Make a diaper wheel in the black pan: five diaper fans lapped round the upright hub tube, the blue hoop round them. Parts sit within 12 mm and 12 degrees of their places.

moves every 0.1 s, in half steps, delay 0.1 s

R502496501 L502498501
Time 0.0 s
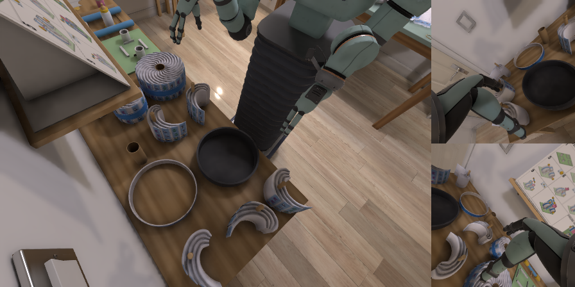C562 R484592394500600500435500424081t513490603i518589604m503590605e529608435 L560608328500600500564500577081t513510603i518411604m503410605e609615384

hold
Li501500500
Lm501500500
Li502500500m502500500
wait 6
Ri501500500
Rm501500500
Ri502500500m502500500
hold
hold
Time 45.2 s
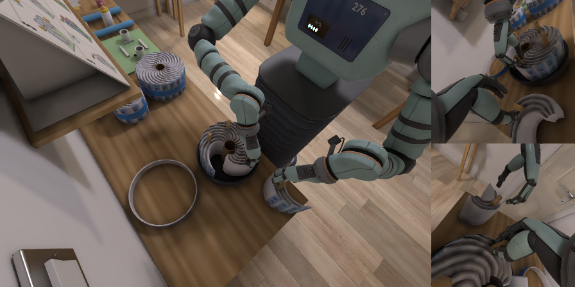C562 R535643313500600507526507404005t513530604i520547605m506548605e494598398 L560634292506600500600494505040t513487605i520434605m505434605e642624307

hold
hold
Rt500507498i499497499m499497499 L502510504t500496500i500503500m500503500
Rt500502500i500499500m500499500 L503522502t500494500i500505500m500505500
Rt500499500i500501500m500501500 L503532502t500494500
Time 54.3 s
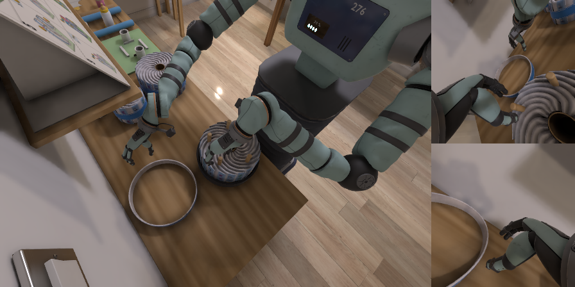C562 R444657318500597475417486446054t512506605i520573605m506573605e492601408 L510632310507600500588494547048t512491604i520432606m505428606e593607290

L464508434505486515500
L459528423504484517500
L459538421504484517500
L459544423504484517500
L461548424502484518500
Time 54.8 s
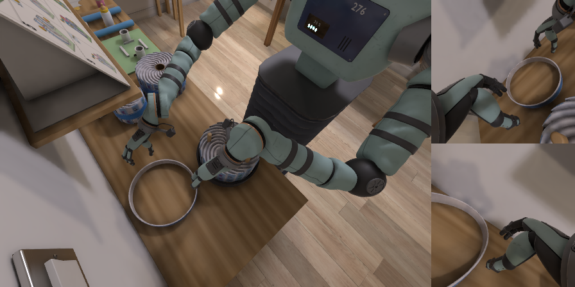C562 R444657317500597475417486446054t512506605i520573605m506573605e492601408 L499635291495600505582502558054t512494604i520428606m505427606e593604286

L460550426502486518500
L460552429502486518500
L466554435502488516500
L476550453500492512500
L485542471499494509500
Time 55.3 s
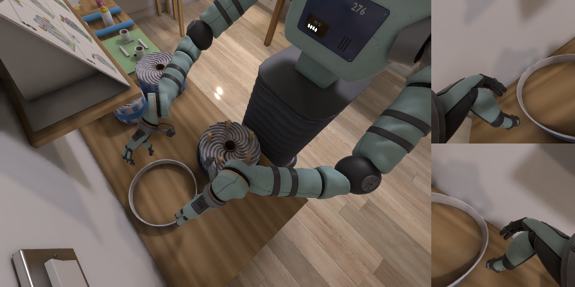C562 R444657318500597475417486446054t512506605i520573605m506573605e492601408 L488650271480598506572511568054t512494604i520428606m505427606e588603288

L494528487
L501516498
L502506501
hold
hold
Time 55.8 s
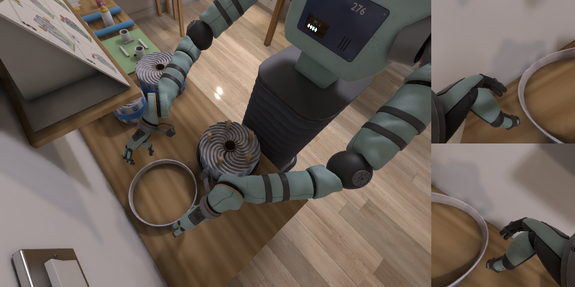C562 R444657318500597475417486446054t512506605i520573605m506573605e492601408 L486657267476597506570513570054t512494604i520428606m505427606e585603290

hold
R503510502 L503512502
R503528502 L502528504499498502500
R503540502500502500500 L501540503
R503546502 L501546503
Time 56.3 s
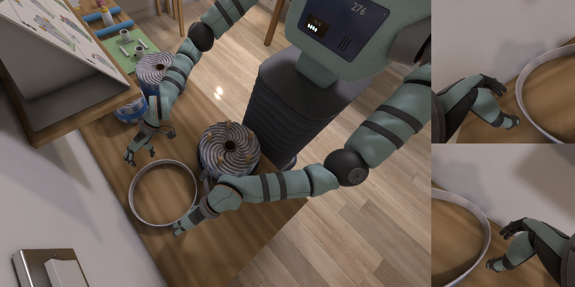C562 R444662318500597475417486446054t512506605i520573605m506573605e493602407 L485662267475597505569514571054t512494604i520428606m505427606e584603292

R504540501 L499540504
R507528497 L499528504
R508512495 L499512509
R510502492 L497500512
R511496490 L495496511
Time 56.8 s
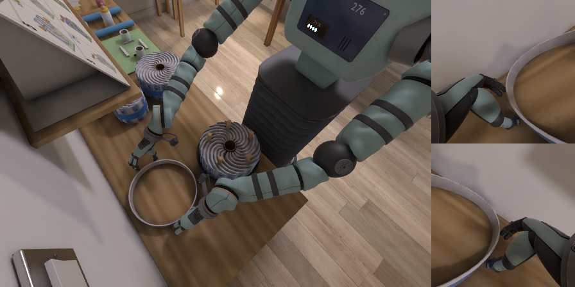C562 R445671317500597475417486447054t512506605i520573605m506573605e497604401 L484671269475597505569514571054t512494604i520428606m505427606e579603297

R510496492 L495496511
R508496495 L497496508t501500500
R507492497 L498492506
R506472499t502500500i501499500 L501470506e509498482
R506446499 L501446506
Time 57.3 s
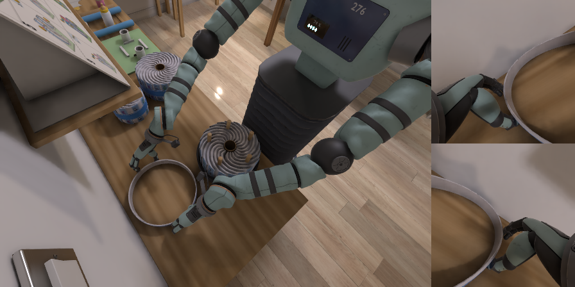C562 R446670315500597475416486447054t511506605i519573605m506573605e498604400 L483670270475597505569514571054t511494604i519428606m505427606e577603299

R506422499t503499500 L503424507t503500501
R506406499e471482529 L503406507
R506400502t504499500e471476526 L503400507i501500499
R508400503i502499500e474476521 L506400506t504500500
R519402508 L516404513t502499500i501500500m500502500
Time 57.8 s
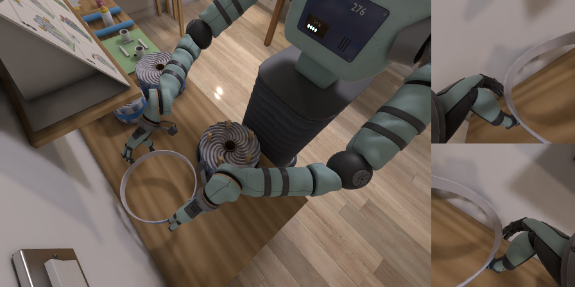C562 R447648316500597475416486447054t512506605i519572605m506573605e492601408 L483648270475597504569514571053t511494605i519428605m505427606e585602290

R533412515 L529414521t502494499i500502500m500504499
R554432528i501500500 L550432533t501492499i500504500e539508480
R572452540t503500500 L570452546t501494499e552520486
R583470549 L579472554t502498500i501503500m500499500e558530495
R586482551 L581484555t502501500i501501500
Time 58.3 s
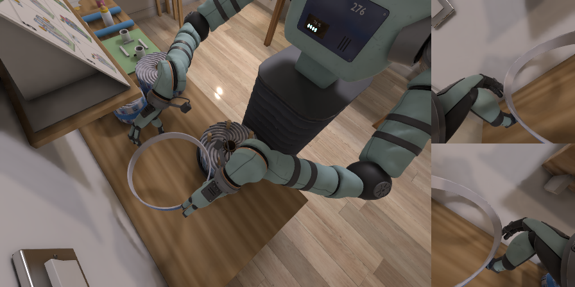C562 R459630323500597475416486447054t513506604i520572605m506573605e489601419 L496630278475597504569515571046t511489604i519428605m505431605e595604285

R584488550 L581490555
R584492550 L581492555t502502500m500498500
R586496551i500501500e525522542 L583496556i501500500
R585498553 L583498556t502502500
R585498553 L583498556e557524518
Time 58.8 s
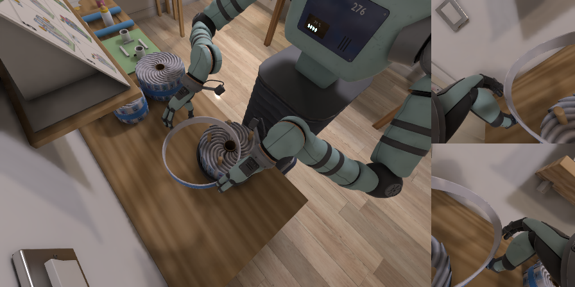C562 R481628337500597475416486447054t513506604i520572605m506573605e495608432 L518629292475597504569515571049t511491604i519428605m505429605e612613288

R585500553t503501500 L583502556e559522519
R583506549 L580506552e560520525
R575510542 L575510546t501502501e560516525
R555520526t503500500 L552520529e551506514
R531528508 L528528511
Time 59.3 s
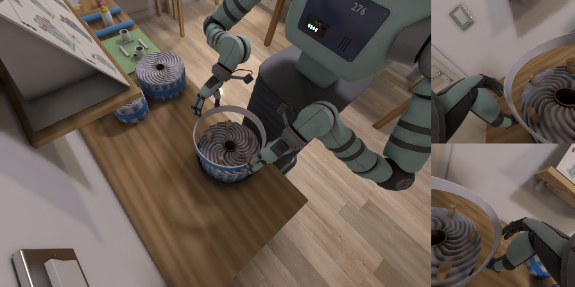C562 R502631350500597475417486447053t513507604i520573605m506573605e505615443 L538631305475597504569515571051t511492604i519428605m505428605e629619294

R510534495 L508534498
R499534490 L497534493
R499522494 L498522496
R503510499 L502512501
R504504501
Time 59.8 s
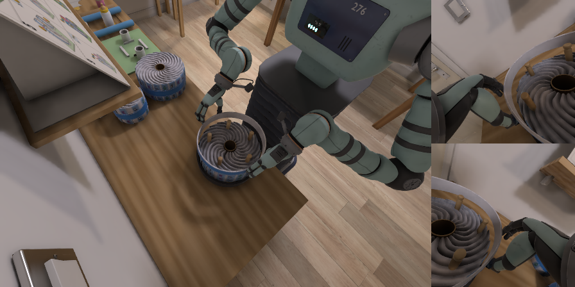C562 R503639349500597475417486447053t513506604i520573605m506573605e508617444 L539639305475597504569514571051t511492605i519428605m505428605e635618294

hold
R502498501 L501498503
Rt502499500
R502500501 L501500503
R502510501 L501508503501502498500
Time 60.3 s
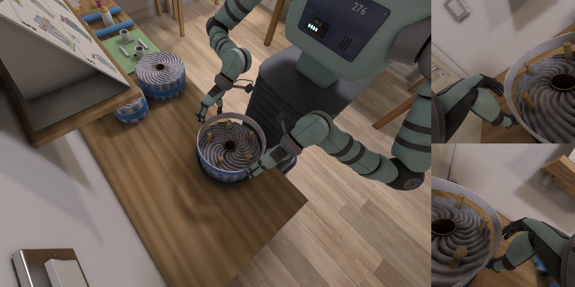C562 R503639349500597475417486447054t513506604i520573605m506573605e508617445 L539640305475597504569514571051t511492605i519428605m505428605e635618294

R502520501 L502518501501504498500
R502524501e497496505 L502524501
R502528501 L502528501
R502534501499500502500 L501534503e504500498
R502540501 L502540504e504500498
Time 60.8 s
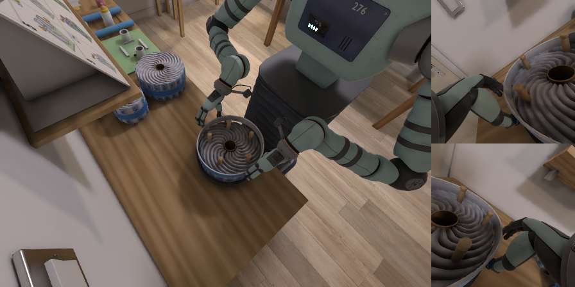C562 R503646349500597475417486447055t513506604i520573605m506573605e508616446 L539646305476597505570514570052t512493605i520428605m505428605e636618294

R503542499 L502544504e505502503
R503544499i501499500 L503544502e506502506
R502536501 L501534503e502502504
R503524499t502502501 L501524503t501499500e498502503
R503510499 L499510502
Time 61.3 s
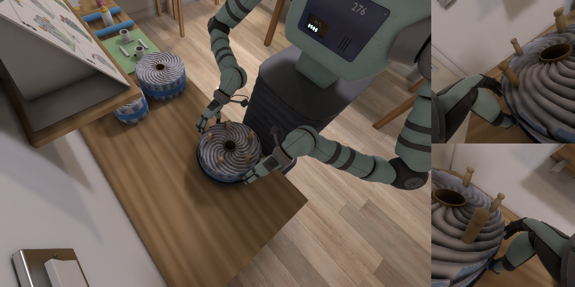C562 R503658350499597475417486447056t512504604i520573605m506573605e510617447 L540658305476597505570514570052t511493605i519429605m505428605e638618294

Rt503503501
hold
Rt502503500i499498500m500498500
R499498502t501507500i499496500m500496500 L502496501
R493498510t501510500i499495500m500495500 L508496491t501500500
R486494517 L514494483
R484486521501500498500t500497500i500503500m500503500 L515486481500498500500t501501500i500499501m500499501
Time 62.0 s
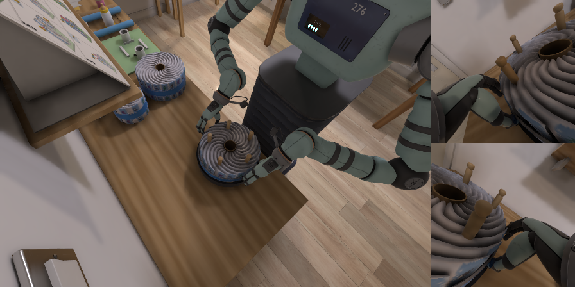C562 R502659350500597475417486447048t513509605i520569605m506569605e510617448 L540659304476597505570514570052t512493605i520429605m505428605e638618294

R487474520 L515474481
R490466515 L513468487i500499500
R496476507 L508478495
hold
L500496500
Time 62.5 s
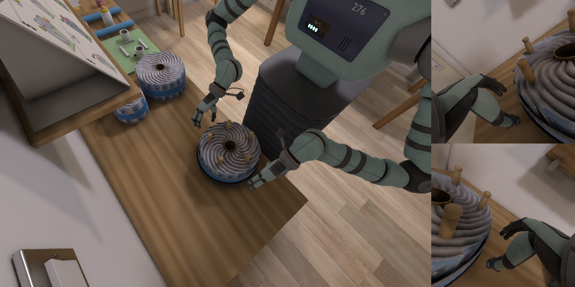C562 R499653354500597475417487446053t512507605i520572605m506572605e507614452 L543654300476597505570513570053t513494605i520428605m505427606e642615291

hold
hold
R492480512503500499500t500498500i500502500m500502500 L510480492499500497500t500502500i500499501m500499500
R485458523507500497500t500493500i500507500m500507500 L519460479500500493500t500507500i500493501m500493500
R475440534509500497500t500491500i500509500m500509500 L526440467502500489500t500509500i500491500m500491500
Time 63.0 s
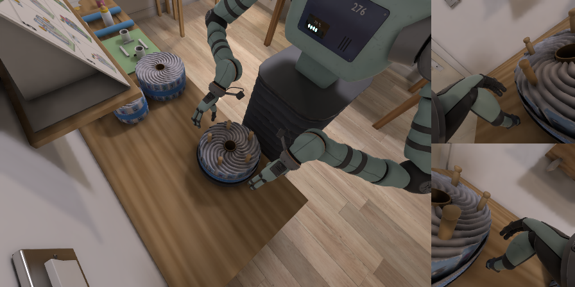C562 R498652355501597476417487446054t512506605i520572605m506572605e507613452 L544652299477597505570513570054t513494605i520427605m505427606e642615291

R467428540512500496500e462456518 L532428459502498487500e508460458
R466424542515502495500e456448517 L534424455501498484500e507452452
R468428541515502495500 L533426457503500485500e506450454
R475442534512500496500 L526440467502500489500e505456463
R482456524508500498500 L519458479500500493500e502468475
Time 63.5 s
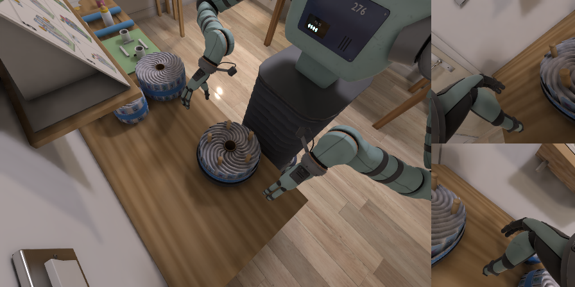C562 R490634366504599487416497446071t512497605i520581605m506581605e497601458 L553634288489599507570503571072t513503605i520418605m505419606e645604280

R491476513 L512476489499500494500
hold
hold
R502496501
hold
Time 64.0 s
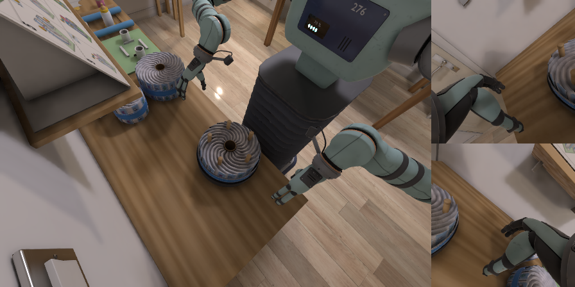C562 R488629369505599491416500446071t512497605i520581605m506581605e494597459 L555629285493599507570500571072t513503605i520418605m505419606e646599276

hold
hold
hold
hold
hold
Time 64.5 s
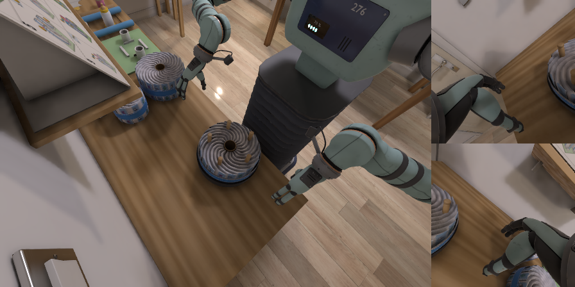C562 R487628369505599491416500446071t512497605i520581605m506581605e494596459 L555629285493599507570500571072t513503605i520418605m505419606e645599276

hold
hold
hold
hold
hold
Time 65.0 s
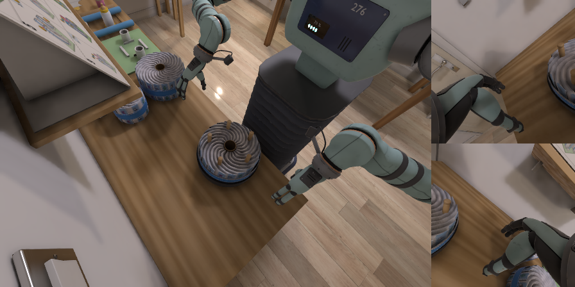C562 R487628369505599491416500446071t512497605i520581605m506581605e494597459 L555629285493599507570500571072t513503605i520418605m505419606e645599276

done
